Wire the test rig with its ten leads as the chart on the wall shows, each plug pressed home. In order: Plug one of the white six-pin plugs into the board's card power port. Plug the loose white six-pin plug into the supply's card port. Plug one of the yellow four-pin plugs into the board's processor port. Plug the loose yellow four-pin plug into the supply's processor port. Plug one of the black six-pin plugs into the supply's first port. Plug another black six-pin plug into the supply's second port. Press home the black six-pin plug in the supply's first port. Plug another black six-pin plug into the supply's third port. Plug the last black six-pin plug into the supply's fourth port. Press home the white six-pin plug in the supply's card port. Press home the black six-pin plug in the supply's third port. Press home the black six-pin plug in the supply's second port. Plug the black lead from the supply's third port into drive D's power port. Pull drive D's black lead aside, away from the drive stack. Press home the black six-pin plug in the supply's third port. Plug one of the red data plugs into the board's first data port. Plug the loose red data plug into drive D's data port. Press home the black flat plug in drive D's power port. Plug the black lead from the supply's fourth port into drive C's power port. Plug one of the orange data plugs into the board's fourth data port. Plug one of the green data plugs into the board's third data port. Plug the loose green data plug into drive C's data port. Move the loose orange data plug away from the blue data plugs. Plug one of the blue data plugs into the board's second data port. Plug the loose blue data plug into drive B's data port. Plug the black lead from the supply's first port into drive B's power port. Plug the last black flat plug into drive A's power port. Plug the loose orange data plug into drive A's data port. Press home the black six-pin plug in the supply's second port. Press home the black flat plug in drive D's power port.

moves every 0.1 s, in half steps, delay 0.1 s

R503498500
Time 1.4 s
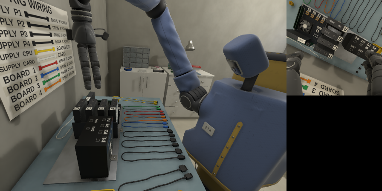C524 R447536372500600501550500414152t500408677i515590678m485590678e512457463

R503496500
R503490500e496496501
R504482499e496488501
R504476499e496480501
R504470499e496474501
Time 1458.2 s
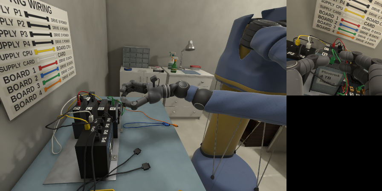C524 R479556380401515492489474596021t500478659i515521660m485521660e648532312

R500496503
hold
Rt500499500i500501500
Rt500492507i500508507m500508507
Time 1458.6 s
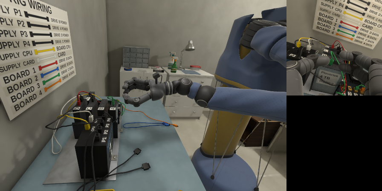C524 R480554380401515492489474596021t500478659i515521660m485521660e649530311

Rt500473518i500529518m500529518
Rt500451519i500547519m500547519
Rt500446510i500553510m500553510
hold
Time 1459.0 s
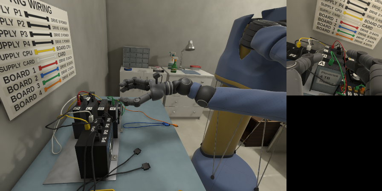C524 R480554380401515492489474596077t500450677i515549678m485550678e649530311

Rt500479497i500520498m500520498
Rt500490498i500511498m500510498
Ri500506498
R501496501500500497500t500503499i500498499m500498499
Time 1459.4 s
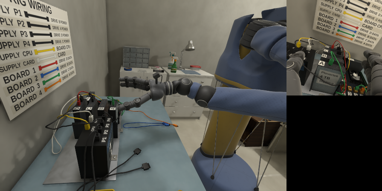C524 R480554380401515492489474596152t500410677i515588679m485588679e649530311

R500492503502496484500t500512499i500489499m500489499
R500488506502492473500t500511499i500489499m500489499
R500486506503490469500t500510499i500489499m500490499e432358471
R500486506505490470500t500508500i500488500m500488500e424344476
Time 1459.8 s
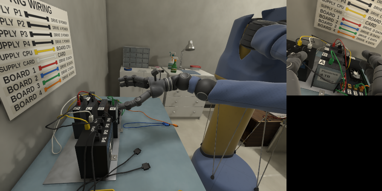C524 R479553380404525490483475595138t500419677i515579678m485579678e644519308

R500486503505492473500t500507500i500487500m500488500e421344491
R500486500505492473500t500506500i500487500m500488500
R500486500506490472500t500506500i500488500m500488500
R499488501507490470500t500507500i500487500m500488500
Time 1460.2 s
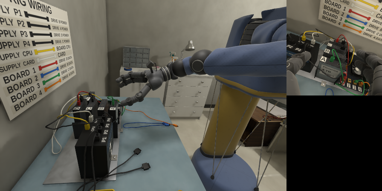C524 R479552380411543485473475593114t500428677i515564678m485565678e629489305

R497488503509490466500t500508500i500487500m500488500e401358536
R497486503510488462500t500509500i500488500m500488500
R499484501513486462500t500510500i500488500m500488500
R500486503516486462500t500510500i500488500m500488500
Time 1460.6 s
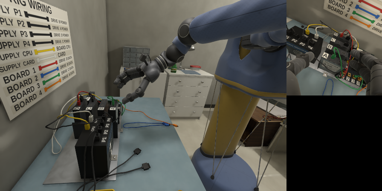C524 R479550380424563483461477589090t500438677i515549678m485551678e611461312

R499486501516488462500t500510500i500488500m500488500
R497486503517488463500t500510500i500488500m500488500
R497486503519490465500t500512500i500488500m500488500
R496486504520492466500t500512500i500488500m500488500
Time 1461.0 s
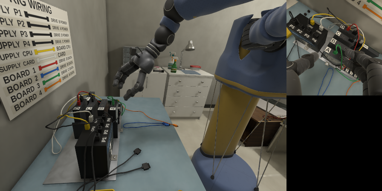C524 R479548380444582486447478582063t500450677i515535678m485536678e600447319

R496486501520496466500t500512500i500488500m500488500
R496488501522502468500t500512500i500494500m500489500e466498517
R494490500523506469500t500512500i500495500m500495500e467500515
R494490500522512471500t500512500i500496500m500496500e463504517
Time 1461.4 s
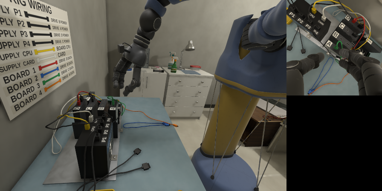C524 R478547380466594498440481577034t500465677i515521678m485522678e595444322

R494492500519518473500t500509500i500499500m500499500
R493492501516524476500t500503499i500496499m500495499
R493494501513528476500t500502500i500499500m500499500e447470540
R494496503510532479500t500503499i500498499m500498499e441446554
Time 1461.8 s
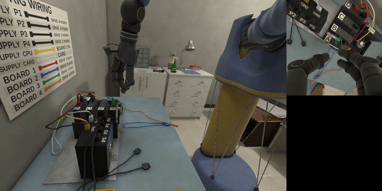C524 R477545380487598514446481582019t500477677i515518678m485518678e588444326

R494496503507534485500t500509497i500495498m500495498
R496496501504534487500t500501500i500501500m500501500
R497498500503536489500t500504499i500497499m500497499
R497498500502536490500t500497502i500503502m500503502e440472559
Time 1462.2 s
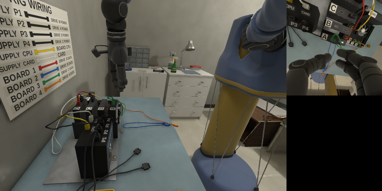C524 R476545380504598521466482592010t500482675i515515677m485514677e578434336

R494498503502536493500t500501500i500500501m500499500
R496500504502538493500t500499501i500502501m500503501
R497500503500538494500
R497500503499538496500
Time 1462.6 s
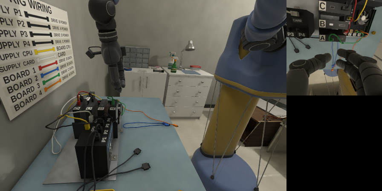C524 R475546380516597520491481598012t500482676i515516678m485516677e568427347

R497498503497538497500i500501500
R499500504499538499500
R499500504500538500500
R497500503500536500500
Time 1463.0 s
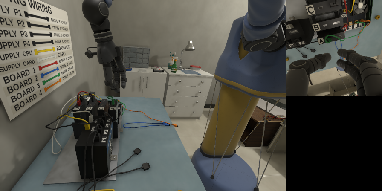C524 R474546380523596514519482596014t500481676i515517678m485517678e560422358

R497500503500536500500
R499500504500538500500
R499500504499538501500
R500500503499538501500
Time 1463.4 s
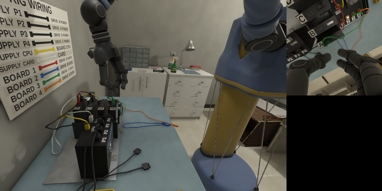C524 R473547380526596507545481587014t500481676i515518678m485517678e555417367

R500500503500538503500
R499500504501538501500e478488541
R499500504501538501500
R499500504501538501500
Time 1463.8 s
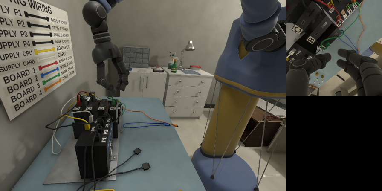C524 R472548380526597500569482570014t500481676i515518678m485517678e553413374

R500500503501538501500
R500500503501538501500e486504520
R500500503501536501500
R500500503501536501500
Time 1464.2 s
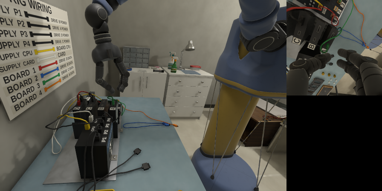C524 R471549380524597493586482547014t500481676i515518678m485517678e552409379

R499498504501538501500
R499498504501538501500
R500500503501538501500
R499500501501538501500
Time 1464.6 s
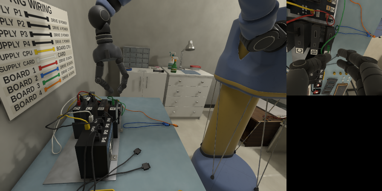C524 R471549381521597488596482521014t500481676i515518678m485518678e552406383

R499500501503538500500
R500500503501538499500
R500500503500538500500
R499500504501538501500
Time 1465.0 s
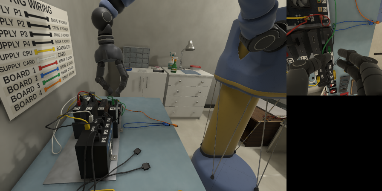C524 R470550380517597484598481493014t500481676i515518678m485518678e552403387

R500498503503536500500
R500500503503536500500
R499500501503538500500
R499500501500532500500
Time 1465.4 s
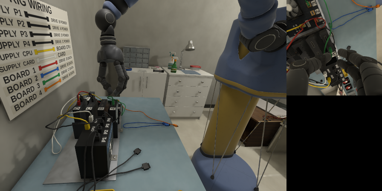C524 R469551381512597481592482465014t500481676i515518678m485518678e553400390

R501498501500518500500
hold
R503496503
hold
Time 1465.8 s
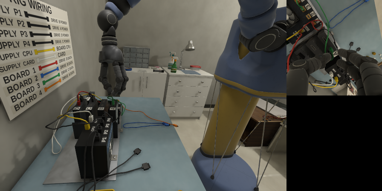C524 R469551380510597480585482451014t500481676i515518678m485518678e553399392

hold
hold
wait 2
R503506500
R503516500
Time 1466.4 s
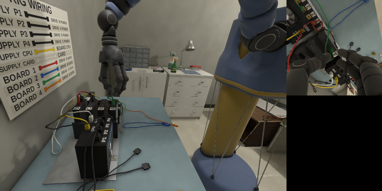C524 R469551380509598480586482452014t500481676i515518678m485518678e553399392

R504520499
R503516497
R501512496
R500510497
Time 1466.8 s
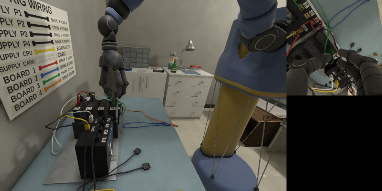C524 R469556380510598480586482452014t500481676i515518678m485518678e552401391

R499510499
R494510500
R493510501
R496508501
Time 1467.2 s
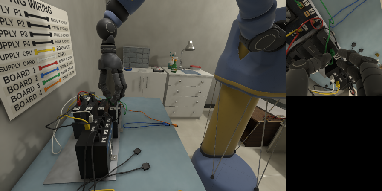C524 R468559379510598480586482452014t500481676i515518678m485518678e550403390

R499502501
hold
hold
Rt500499501
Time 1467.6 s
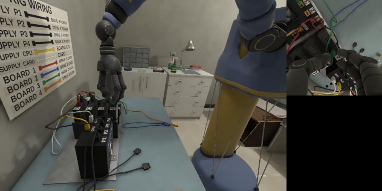C524 R467560379510598480586482452014t500481676i515518678m485518678e549404391

hold
R501498501
hold
hold
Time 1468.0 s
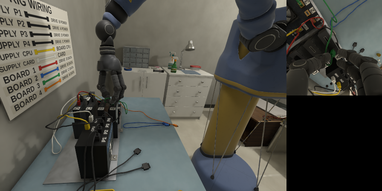C524 R467560379509598480586482452015t500480677i515518678m485518678e549404391

Rt500501500
R504496501
R507496502
R510496502
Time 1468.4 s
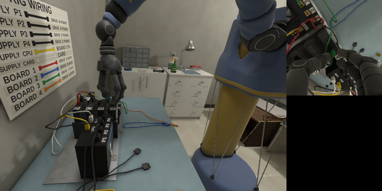C524 R467560379509598480586482452014t500481677i515518678m485518678e549404391

R511496503
R510498502
R509498497
R507498496
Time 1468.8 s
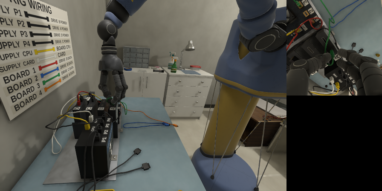C524 R468560378509598480586482452014t500481677i515518678m485518678e550404390

R504498496t500500499
R503498497
hold
hold
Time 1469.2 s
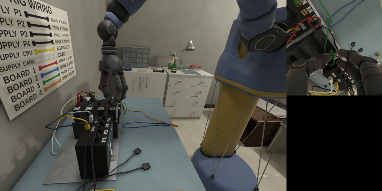C524 R469560377509598480586482452014t500481676i515518678m485518678e550403389

R503496503
Rt500500501
hold
hold
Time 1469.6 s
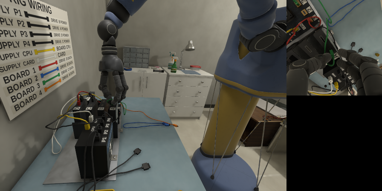C524 R469560377509598480586482452014t500481676i515518678m485518678e551403389

R501498501499506501500t500499500
R501498501499514504500
R501496501500522506500
R500494500498524507500
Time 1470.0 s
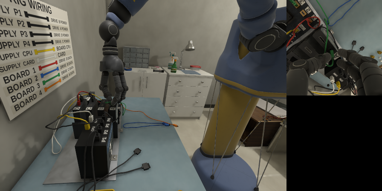C524 R469560377506598479582483446015t500481677i515518678m485518678e551403389

R501494499498524507500
R500496500500524508500
R500498500501524507500t500501500
R500496500500522506500e501498501
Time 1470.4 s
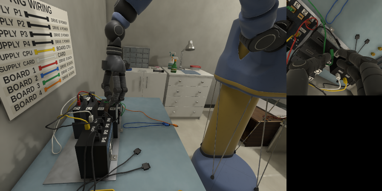C524 R468560377497598478572487432015t500480677i515518678m485518678e554399389

R500496500500516506500
R501496501500512506500
R501496501500508503500
hold
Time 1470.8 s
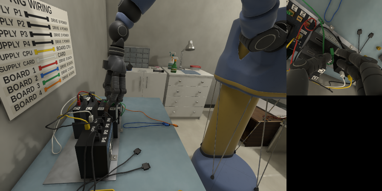C524 R468560376491597479564489424014t500481677i515518678m485518678e557397388

hold
R501498501501508501500
R500498500501518504500
R500498497501522504500
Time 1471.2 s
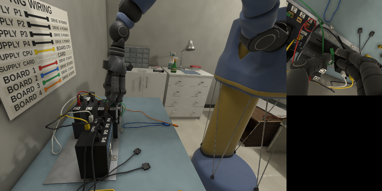C524 R467560376490597480560490420014t500481677i515518678m485518678e557397388

R500498497501522504500
R500498497503522506500
R499498499503524506500
R499498499501524504500
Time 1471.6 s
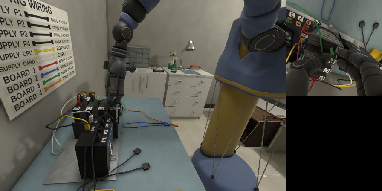C524 R467560375483597484546493411014t500481677i515518678m485518678e560396385

R499498499503522503500
R499498499504522504500
R499498499504522504500
R500498497503522503500
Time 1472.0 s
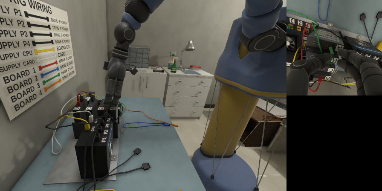C524 R466561375478597489530496405014t500481677i515518678m485518678e562395382

R499498499503522503500e496508490
R497498500504522504500
R499498499504520504500
R501498501503512503500
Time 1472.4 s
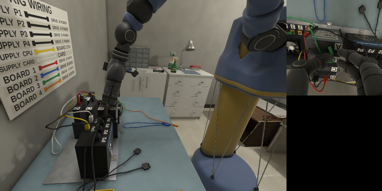C524 R465561374475597496514499401014t500481677i515518678m485518678e564395379

hold
hold
R501496501
hold
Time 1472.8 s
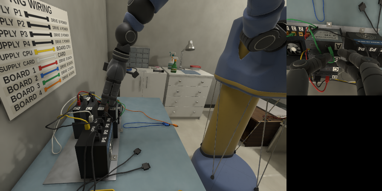C524 R465561374474596497510500401014t500481677i515518678m485518678e565396378

hold
hold
hold
R501496501
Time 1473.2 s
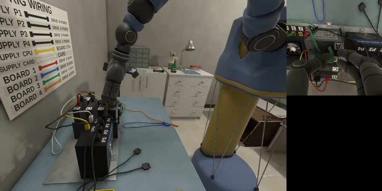C524 R465561374474596497511500401014t500481677i515518678m485518678e565396377

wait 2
R501498501500508503500
R501498499501516507500
R501498499503518509500
R501498499503518509500
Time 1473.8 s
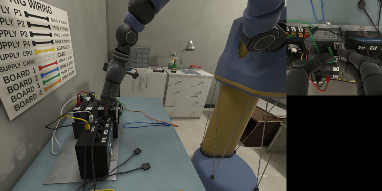C524 R465561374471596499505501400014t500481677i515518678m485518678e566396376

R500498500504518507500
R499498501504518507500
R500498500504518507500
R501500499503518506500
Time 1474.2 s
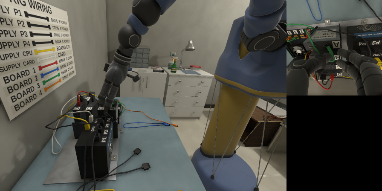C524 R464562373466594506491503400014t500481677i515518678m485518678e569397371

R500498500501512504500
hold
hold
hold
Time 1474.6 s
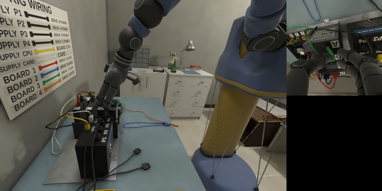C524 R463562373464593511482504402014t500481677i515518678m485518678e570398368

R504496504t500505500i500495500m500495500
R503496506
R504496507t500505500i500495500m500495500
R503496509t500505500i500495500m500495500
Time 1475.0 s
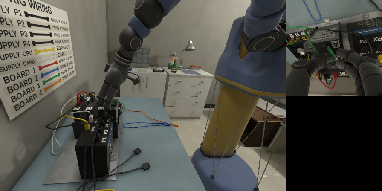C524 R464562374464593510482504402007t500485677i515514678m485514678e570398368

R503496509t500505500i500495500m500495500
R503496509t500499500i500495500m500494500
R503496509i500495500m500494500
R504498510i500499499m500493499
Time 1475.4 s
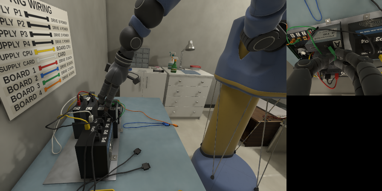C524 R464562375464593510483504402000t500488677i515510678m485510679e570398369

Rt500503499i500499499m500498499
Rt500507498i500496498m500497498
Rt500510496i500493497m500495497
Rt500510496i500492497m500494497
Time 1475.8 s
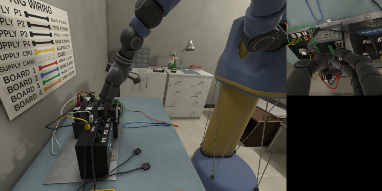C524 R464562376464593510482504402000t500488676i515508678m485506678e570398369

Rt500508497i500494498m500495498
Rt500504498i500496499m500498499
Rt500503499i500497499
hold
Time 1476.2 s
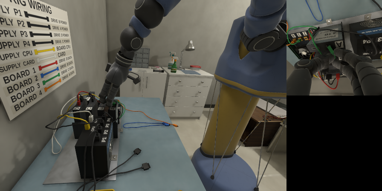C524 R464562376464593510482504402000t500489676i515507678m485505677e570398369

R503494503500498500500t500504498
R507484502497490503500
R511476500491478506500t500505498i500496499
R513476502487472507500e490480538
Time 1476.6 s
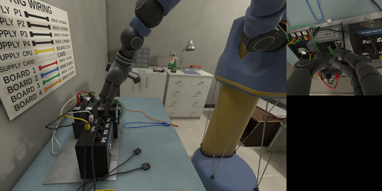C524 R464561376463593509486504401000t500489676i515507678m485505677e571397370

R513484504486468505500m500497499
R510488504486466505500t500506498i500495498
R506488503484466504500t500507497m500496498
R507488502484466504500t500508497i500494498m500495498e466502545
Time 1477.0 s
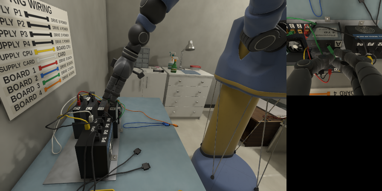C524 R466557375459591491509494401000t500489676i515507678m485505677e570391378

R508488503483464503500t500509496i500493497m500494497e469514519
R508488503484464501500e462520524
R508490503483466500500t500509496e454526525
R507492504483466500500e450536521
